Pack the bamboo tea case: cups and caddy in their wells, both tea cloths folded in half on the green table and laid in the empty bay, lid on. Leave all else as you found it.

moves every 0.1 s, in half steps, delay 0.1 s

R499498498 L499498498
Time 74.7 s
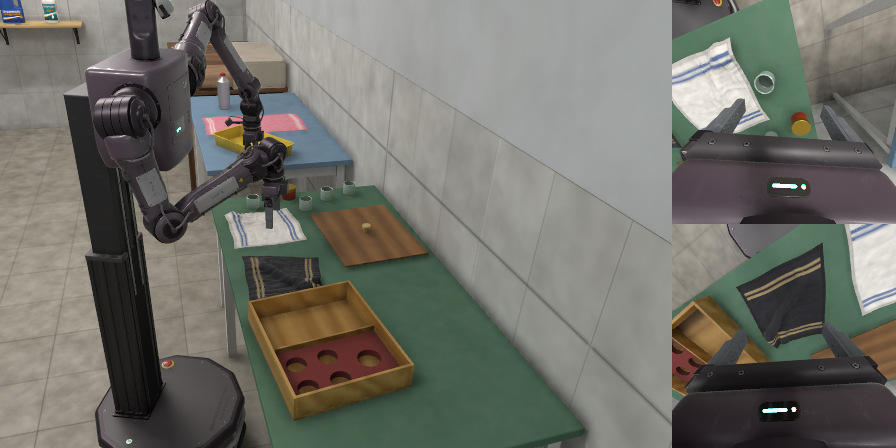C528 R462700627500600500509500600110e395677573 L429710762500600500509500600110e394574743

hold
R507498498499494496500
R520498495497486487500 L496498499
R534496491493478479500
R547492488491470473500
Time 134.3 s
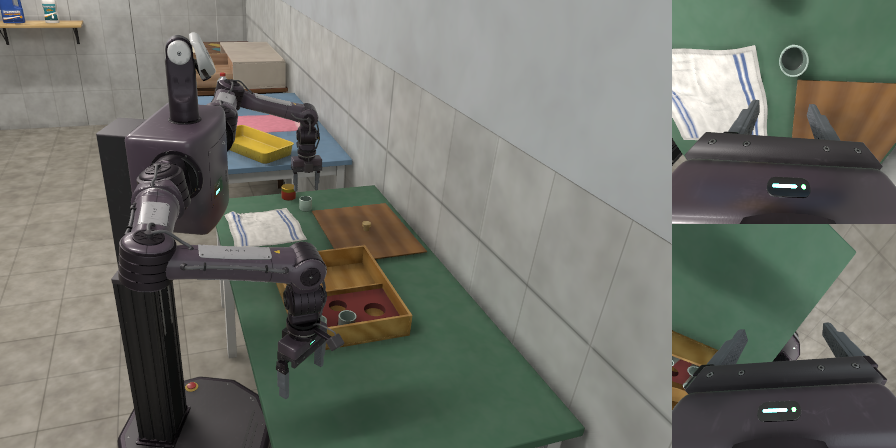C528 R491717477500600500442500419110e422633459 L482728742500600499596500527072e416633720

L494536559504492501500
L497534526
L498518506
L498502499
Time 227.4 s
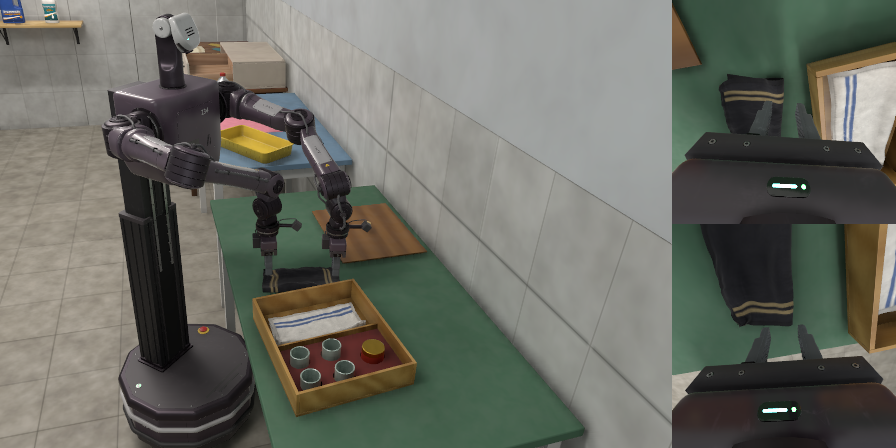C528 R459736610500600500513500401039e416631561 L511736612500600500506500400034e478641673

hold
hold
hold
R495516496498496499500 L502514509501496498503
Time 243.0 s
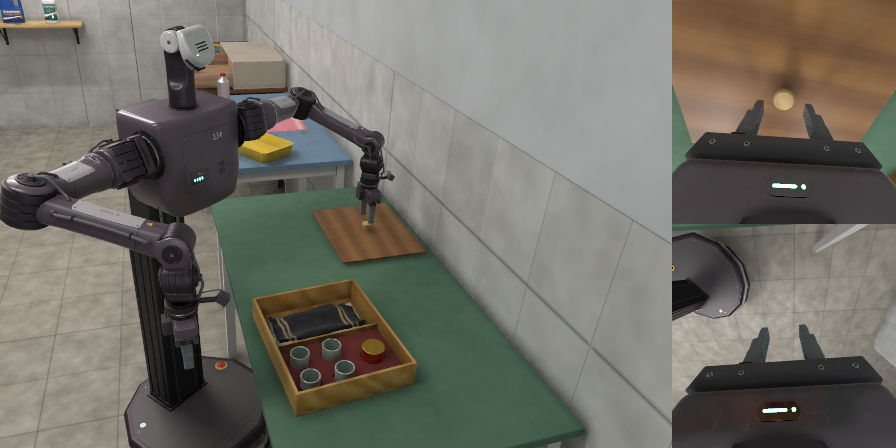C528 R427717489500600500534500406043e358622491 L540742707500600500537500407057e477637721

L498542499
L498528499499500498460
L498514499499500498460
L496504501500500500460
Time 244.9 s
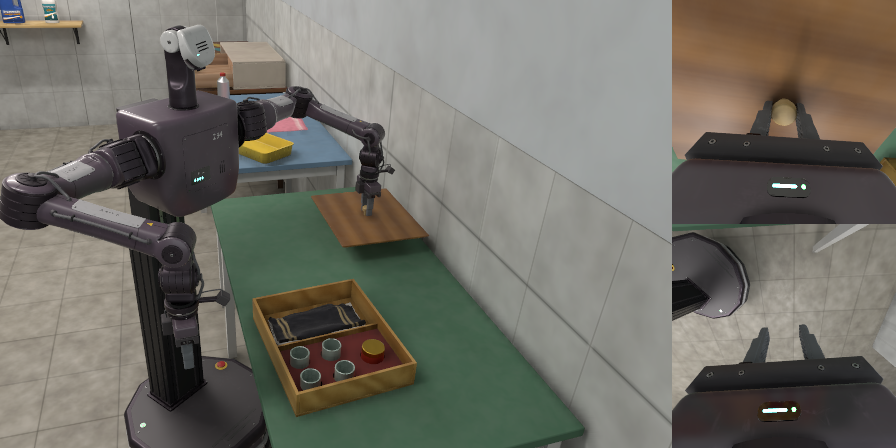C528 R427717489500600500534500406043e358622491 L538727698500600500538500407032e473636723

L478482400500498500500
L477492396
L475496397
L475496397
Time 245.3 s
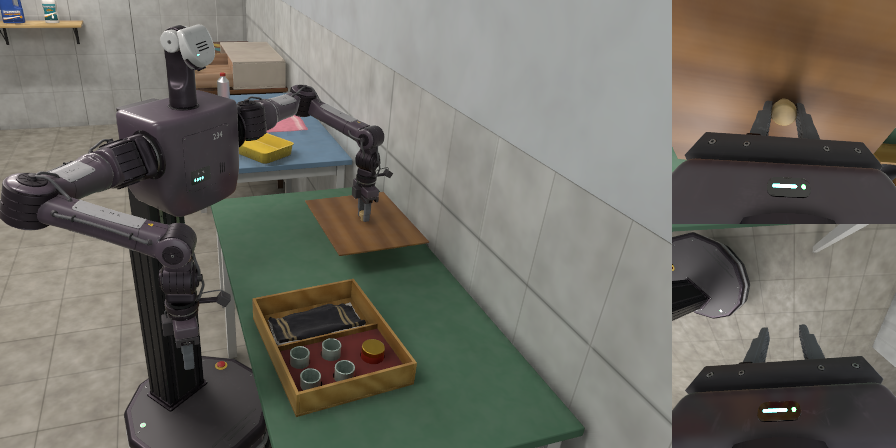C528 R427717488500600500534500406043e358622491 L534725675500600500539500408032e479635720

L475496397
L475496397500498500500
L475498395
L475496397
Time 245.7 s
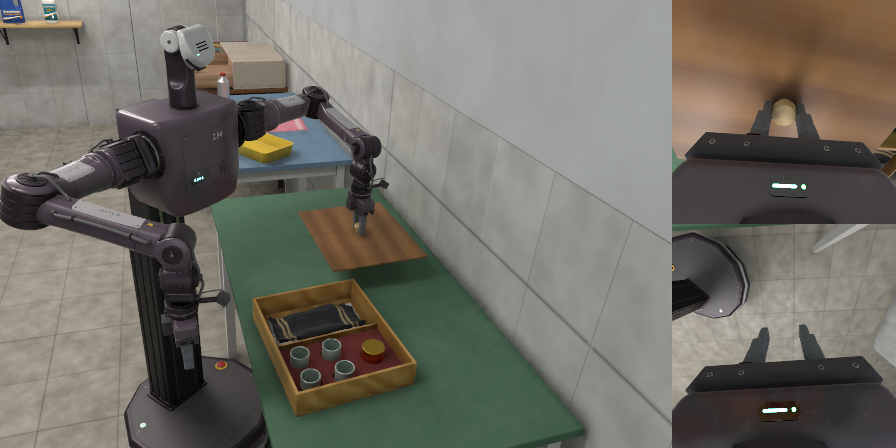C528 R427717488500600500534500406043e358622491 L529725652500600500540500408032e491634711

Re506500500 L477496398e559490438
L477496398498500499500e560488427
L477494398e557492424
L474498399e552496417
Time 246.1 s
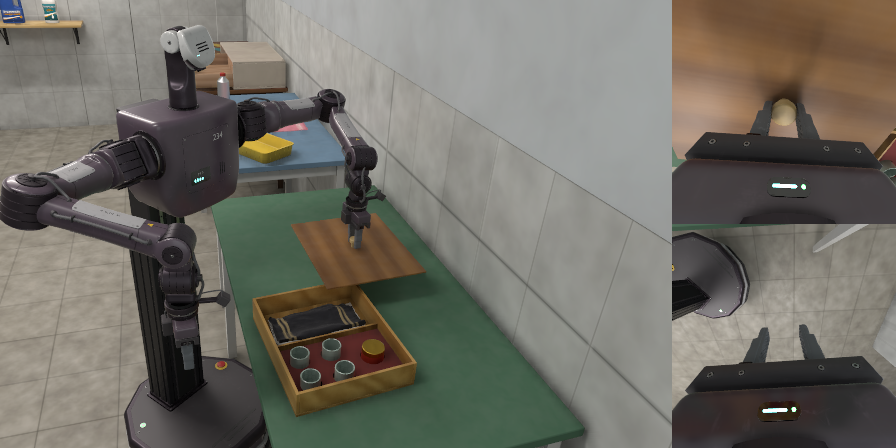C528 R427717488500600500534500406043e358622491 L524725629501600500540500408032e504632696

L474498399500498500500e548496410
L477496398e542498402
L477496398e535498404
L476496400e526500399
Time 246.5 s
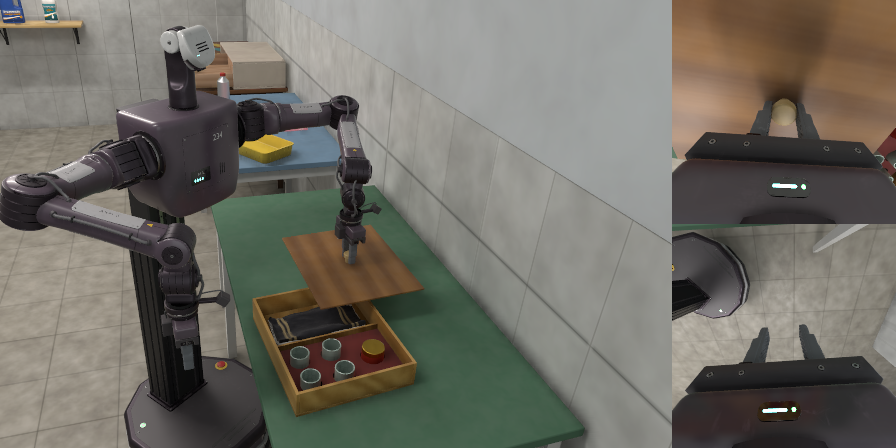C528 R427717488500600500534500406043e358622491 L519725606500600500541500409032e513631675

L476496400498500499500e518502399
L475496397498498499500e512492397
L476496400e503484393
L478496400e493484390
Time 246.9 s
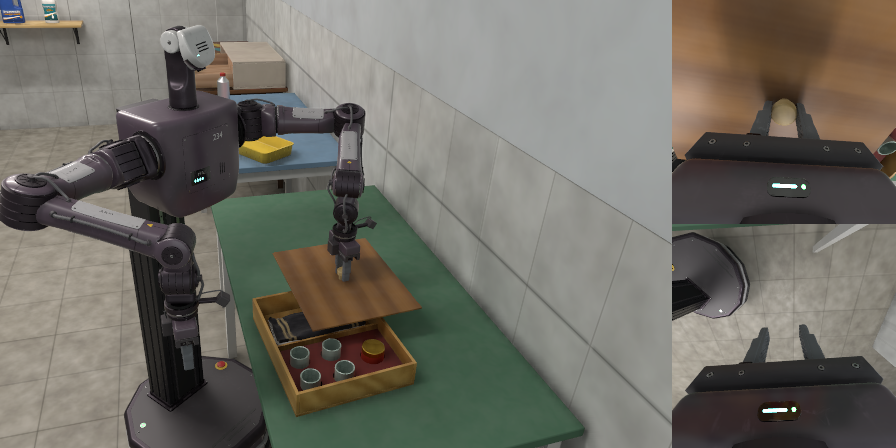C528 R427717488500600500534500406043e358622491 L514725584500600500542500409032e516630653

L476496400500500500500e487492397
L476496400498498499500e479502398
L478496400e472504401
L478496402e459492395
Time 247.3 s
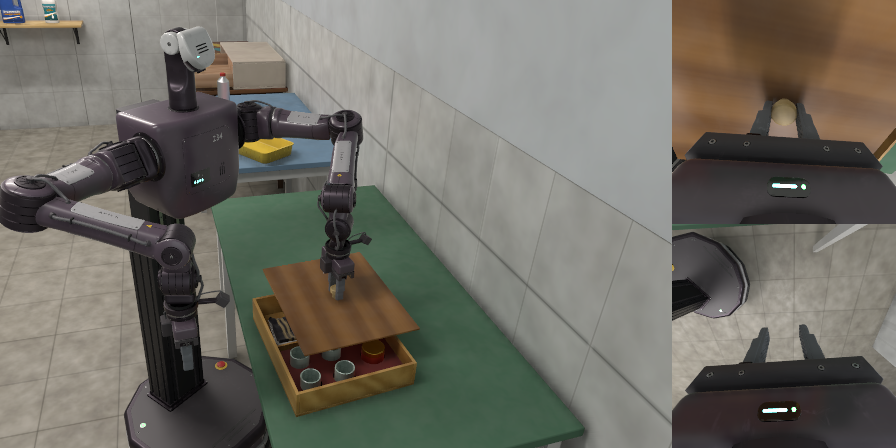C528 R427717488500600500534500406043e357622491 L509725561500600500543500410032e511629630

L478498407e455496402
L485506429e460510427
L488512453498498499500e467514447
L495510482
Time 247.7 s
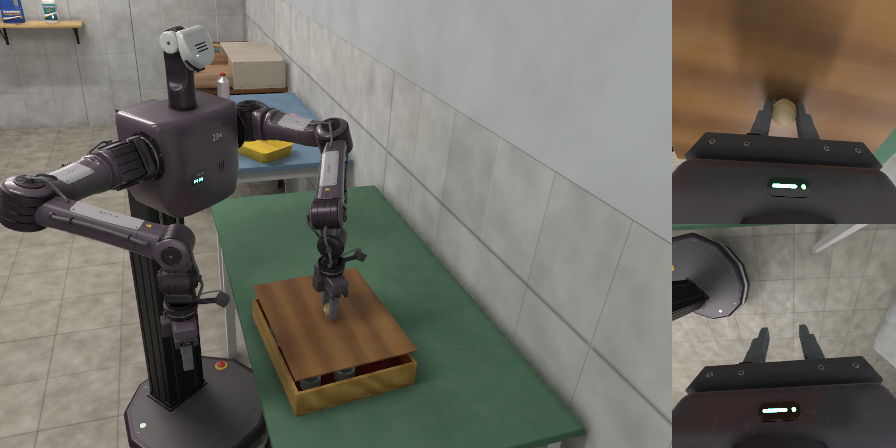C528 R427717488500600500534500406043e357623491 L505727544500600500544500410032e503630613

hold
hold
hold
hold
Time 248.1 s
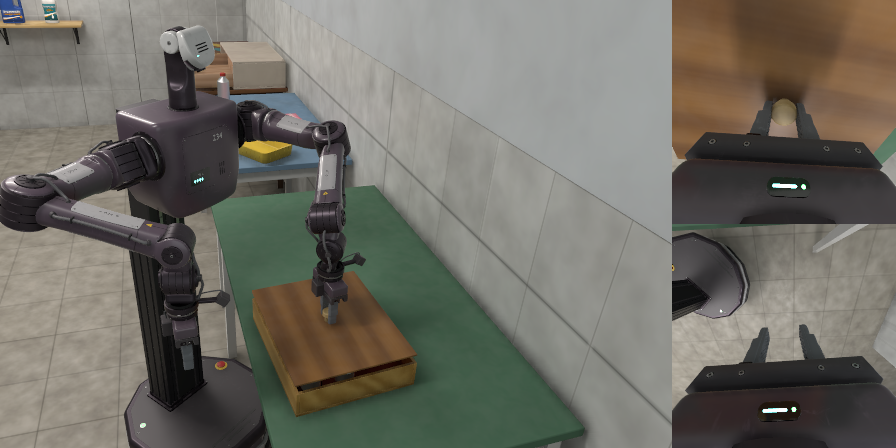C528 R427717488500600500534500406043e357622491 L506727543500600499544499410032e503630613

hold
L500498506
R499498504
L500498506
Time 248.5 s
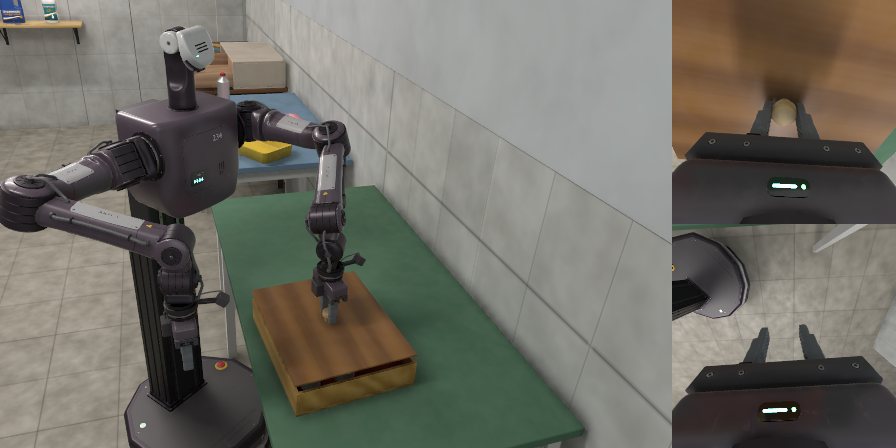C528 R427717488500600500534500406043e357622491 L506728543501600500544499410032e503630613

hold
hold
hold
L499508504502500501500
L501518504
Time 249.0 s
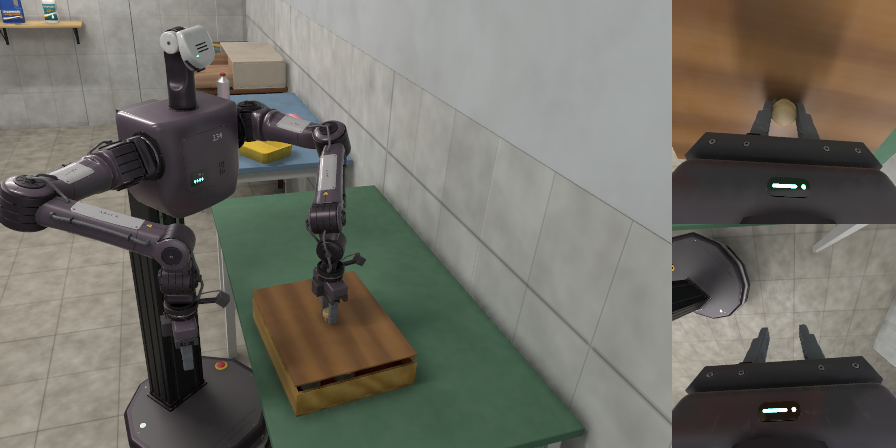C528 R427717488500600500534500406043e357622491 L506728544500600500544500410032e503630613

L499520502
L499514502
L499512504
L499510504
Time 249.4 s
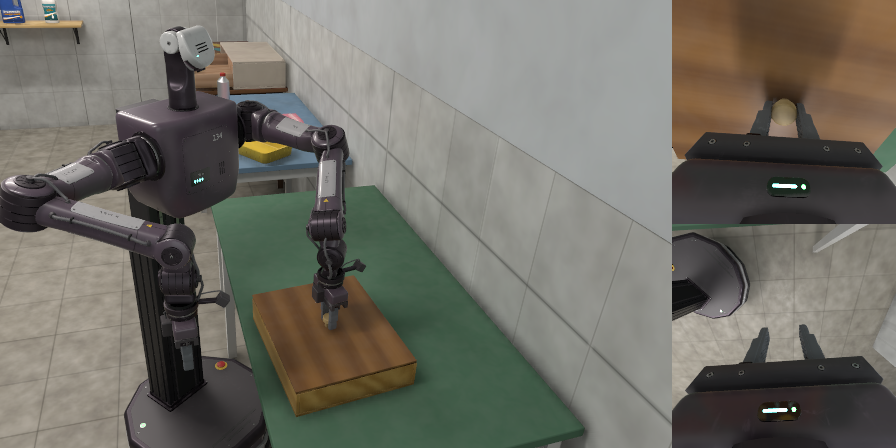C528 R427717488500600500534500406043e357622491 L506733544500600501544500410032e502633612

L499506504
L498502506
hold
hold
L498502506501500502531
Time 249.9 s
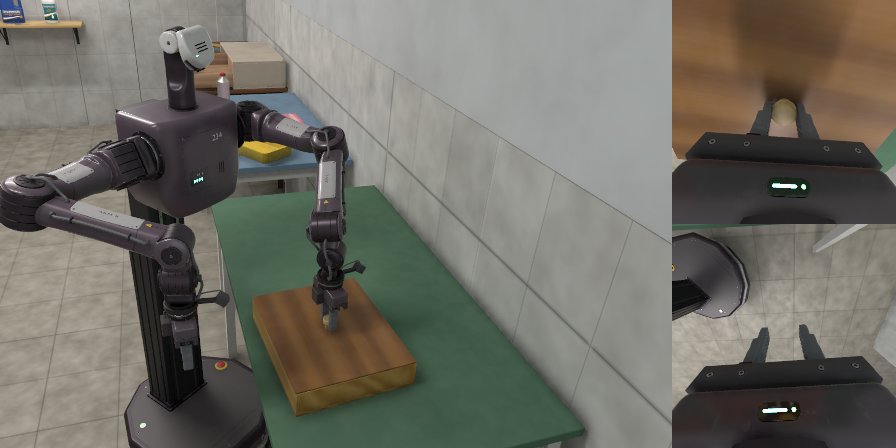C528 R427717488500600500534500406043e358622491 L506733543501600500544500410032e502634612

L498498506
hold
L499498504502500501500
L497498503
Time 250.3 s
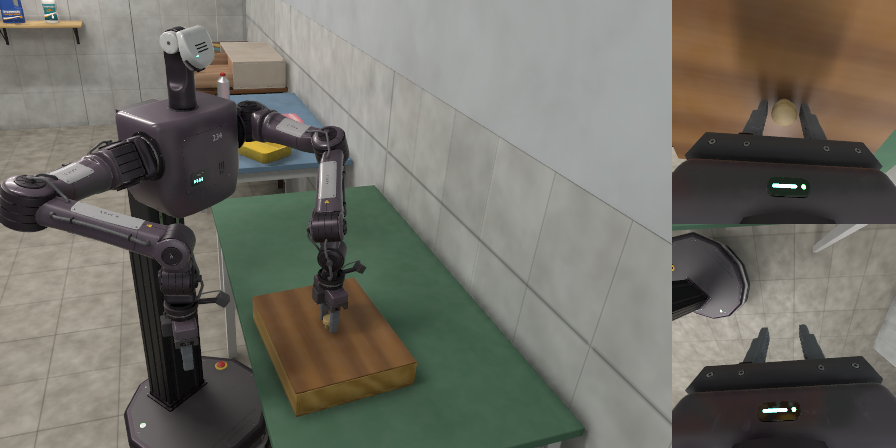C528 R427717488500600500534500406043e358622491 L506734544500600500544500410060e502634612

hold
L499498504
hold
hold
L499480504
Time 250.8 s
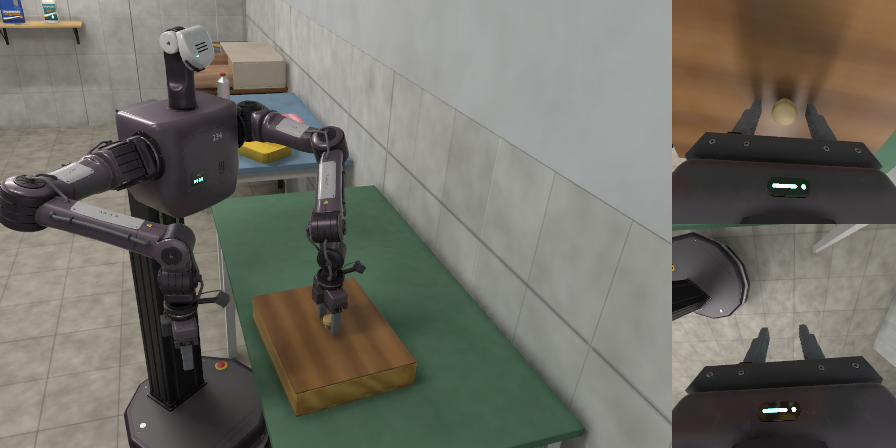C528 R427717488500600500534500406043e357622491 L506733544500600501544501410063e502634612

L499458504500500500508
L494436507
L486424513500500500521
L481420515e504444516
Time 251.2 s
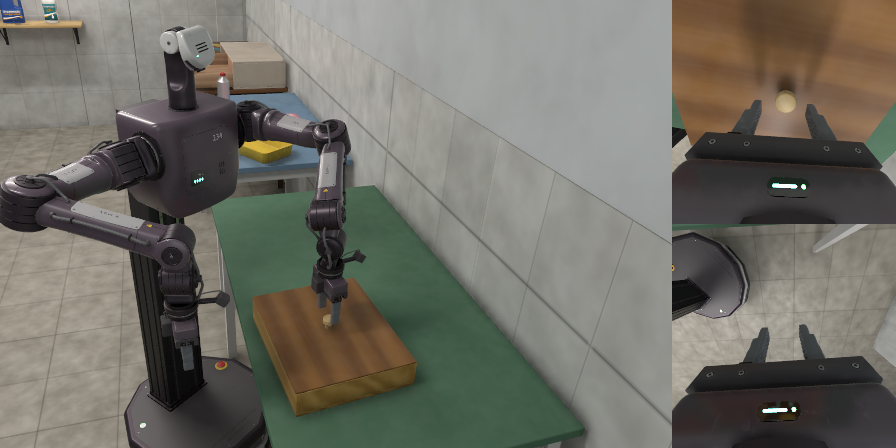C528 R427717488500600500534500406043e357622491 L505721545500600500544500410063e504627615

L479424517500500500526e498434514
L484440514e493446509
L489460511e493462504
L494480507e494482498
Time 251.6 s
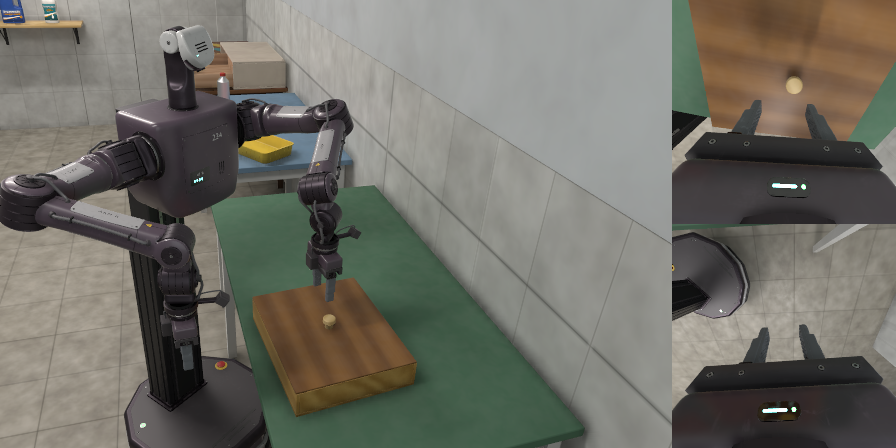C528 R427717488500600500534500406043e358622491 L501709547500600500544500410063e503617617

Le497496497
hold
L499498504
hold
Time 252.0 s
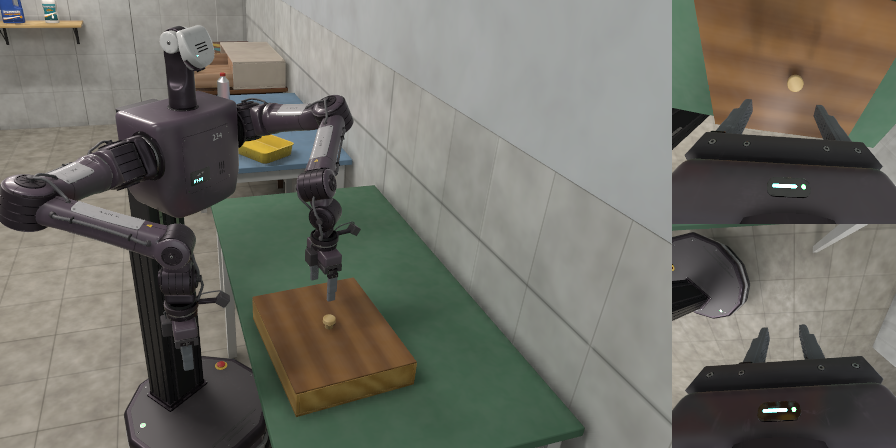C528 R427717488500600500534500406043e358622491 L501707547500600501544501410089e503614618

hold
hold
hold
hold
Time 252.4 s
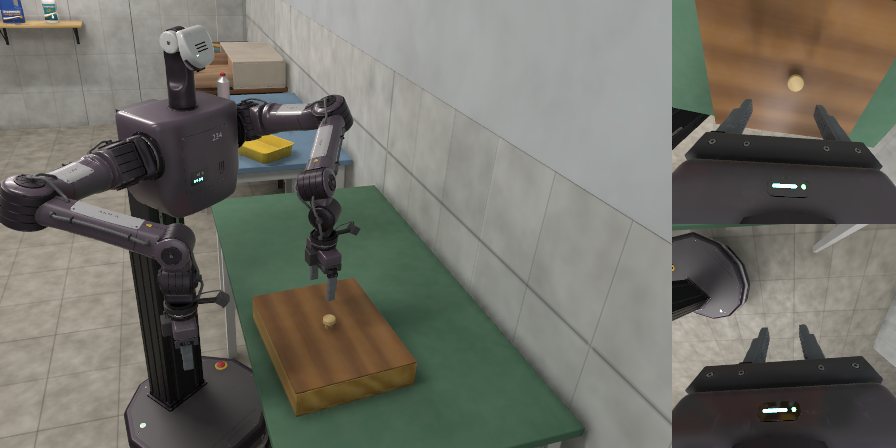C528 R427717488500600500534500406043e358622491 L501707547500600501544501410089e503614618

hold
hold
hold
hold
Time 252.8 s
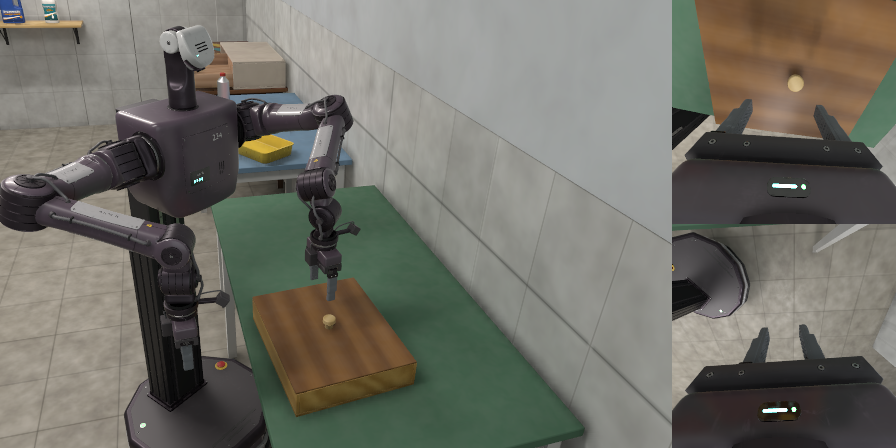C528 R427717488500600500534500406043e358622491 L501707547500600501544501410089e503614618

done
